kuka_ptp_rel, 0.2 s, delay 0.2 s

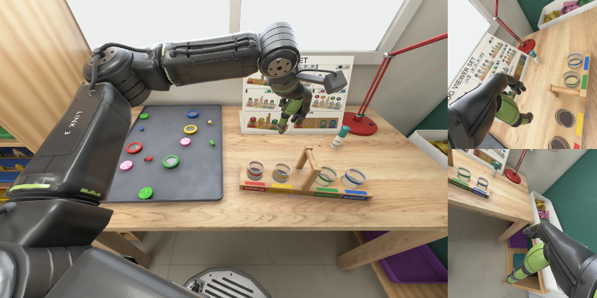R joints -36 58 99 132 94 -115 16, 195 -467 918, 0 0 -100, 99 -14 0, 96, tips 15 -12 123, 21 106 124, 4 106 125, -13 107 122, -28 104 102. L joints 107 23 -87 95 80 -71 47, 509 -20 919, 1 -1 -100, -86 50 -2, 52, tips 14 -13 125, 24 -80 126, 6 -80 125, -10 -41 65, -22 -39 59. Torso joints 219. Base. Head 20 45. Camera 97 26 1191, 67 24 -71, 34 -94 0

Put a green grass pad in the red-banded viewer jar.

R: PTP_REL {A1 -0.01, A2 -0.02, A3 -0.03, A4 -0.07, A5 -0.04, A6 0.02, A7 -0.08}
L: PTP_REL {A1 -1.08, A2 7.94, A3 0.30, A4 2.41, A5 -0.66, A6 -0.88, A7 -1.73}
L: GRIP(52.4)
